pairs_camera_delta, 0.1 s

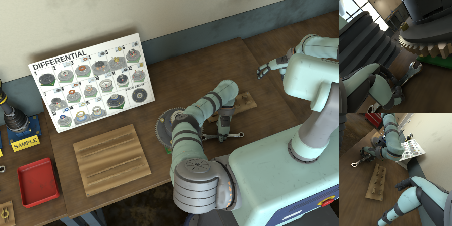R 397 -138 1282, 1 52 85, -99 -12 8, 81, tips 13 -8 104, 18 86 105, 4 86 105. L 200 97 1319, -4 55 83, -8 -83 55, 3, tips 15 -27 90, 16 -48 91, 6 -37 55. Base. Camera 1180, -1 -52 -85

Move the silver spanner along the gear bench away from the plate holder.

R: position x=+0 y=+0 z=+0 rotation rx=+0.0 ry=+0.0 rz=+0.0 grip=-1 thumb thumb_x=+0 thumb_y=+0 thumb_z=+1 index index_x=+0 index_y=+0 index_z=+0 middle middle_x=+0 middle_y=+0 middle_z=+0 | L: position x=+1 y=-4 z=-6 rotation rx=+0.0 ry=+0.1 rz=+0.0 grip=-3 thumb thumb_x=+0 thumb_y=-3 thumb_z=-1 index index_x=+0 index_y=+4 index_z=-1 middle middle_x=+0 middle_y=-1 middle_z=-1 | base forward=+0 left=+0 turn_left=+0.0
